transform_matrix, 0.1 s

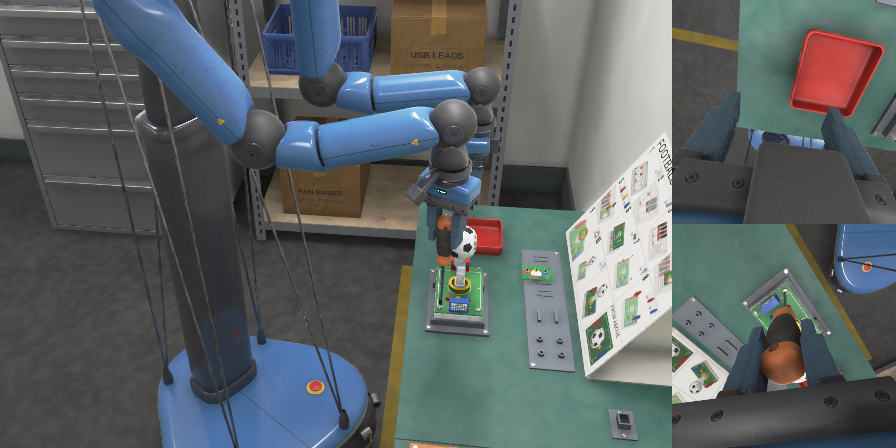R 493 109 213, 0 0 -100, -98 -17 0, 33. L 342 409 114, 0 0 -100, 59 -81 0, 82. Base. Camera 1123 -775 1045, -57 56 -60, 72 70 -3
right matrix: 0.175 -0.985 0.001 0.493 -0.985 -0.175 0.002 0.109 -0.002 -0.001 -1.000 0.213; gripper: 0.033
left matrix: 0.807 0.591 0.000 0.342 0.591 -0.807 0.004 0.409 0.002 -0.003 -1.000 0.114; gripper: 0.082
base: 0.000 0.000 0.000

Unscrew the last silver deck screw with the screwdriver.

right matrix: -0.328 -0.945 0.002 0.493 -0.945 0.328 0.001 0.108 -0.001 -0.001 -1.000 0.213; gripper: 0.000
